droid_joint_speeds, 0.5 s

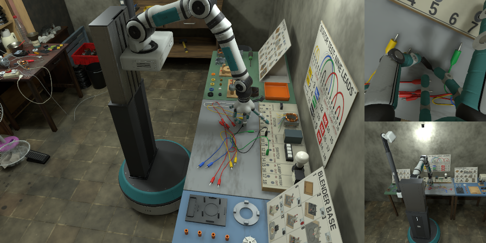R joints 13 61 94 16 20 94, 603 -96 38, 10 8 -99, -51 -85 -12, 36, tips 0 -26 146, 113 -37 129, 15 21 147, -16 21 146, -113 -37 129. Torso joints 840. Base. Camera 557 -1238 1017, -19 73 -66, 98 20 -7

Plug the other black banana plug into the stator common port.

[0.03, 0.12, -0.06, 0.13, -0.05, -0.27, 0.78, 0.000, 0.004, 0.000, 0.000, 0.000, 0.000, -0.002, -0.004, 0.000, 0.002, -0.001, 0.000, 0.000, 0.000, 0.000, 0.000, 0.000, 0.000, 0.000]
